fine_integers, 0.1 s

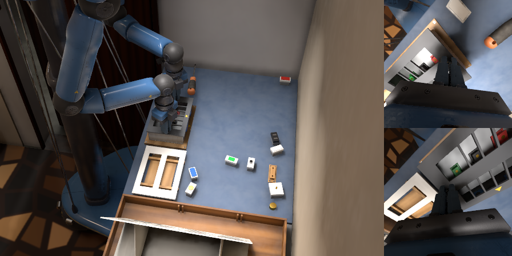R 236 -167 900, 0 0 -100, 67 74 -1, 7. L 281 1 900, 0 0 -100, 91 41 0, 8. Base. Camera 237 -1322 2214, 6 66 -75, 100 -8 0
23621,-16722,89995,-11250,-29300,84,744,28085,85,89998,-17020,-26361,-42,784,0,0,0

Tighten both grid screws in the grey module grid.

23640,-16733,89903,-17419,-26094,75,5,28084,88,90008,-22514,-21864,-48,35,1,6,1
